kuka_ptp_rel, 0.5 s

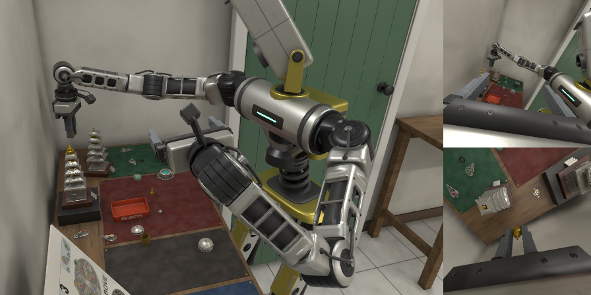R joints 66 61 -43 57 -114 104 -157, 470 -556 177, 1 0 -100, 58 81 0, 19. L joints 59 31 -20 92 -50 84 -35, 420 89 441, -25 -97 -7, -96 24 12, 110. Torso joints 421. Base. Camera 763 656 750, -54 -70 -46, -81 59 6

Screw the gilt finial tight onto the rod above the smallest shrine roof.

R: PTP_REL {A1 -8.64, A2 13.45, A3 3.57, A4 16.25, A5 10.41, A6 0.98, A7 5.08}
R: GRIP(10.0)
L: PTP_REL {A1 0.01, A2 -0.03, A3 -0.02, A4 -0.19, A5 0.00, A6 0.08, A7 -0.10}
